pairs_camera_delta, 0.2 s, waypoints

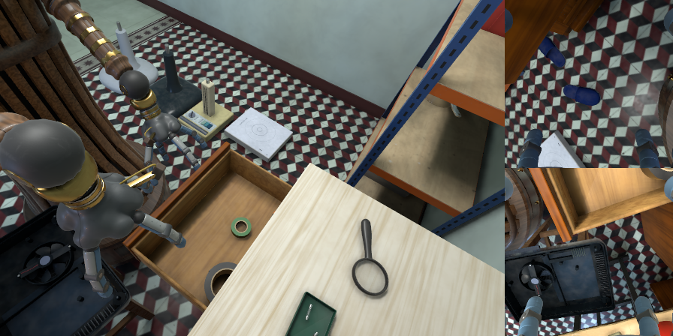R -257 136 560, -3 54 84, -15 83 -54, 195, tips 0 -110 179, 109 0 179, 0 109 179, -109 0 179. L -250 -21 937, 33 79 52, -65 59 -48, 195, tips 0 109 179, 110 0 179, 0 -110 179, -110 0 179. Camera 808, 10 -57 -82

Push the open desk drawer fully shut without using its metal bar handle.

R: position x=-1 y=-1 z=+0 | L: position x=+48 y=+31 z=-12 rotation rx=+1.0 ry=-0.8 rz=+0.4 thumb thumb_x=+0 thumb_y=+0 thumb_z=+0 index index_x=+1 index_y=+0 index_z=+0 middle middle_x=+0 middle_y=+1 middle_z=+0 ring ring_x=+1 ring_y=+0 ring_z=+0
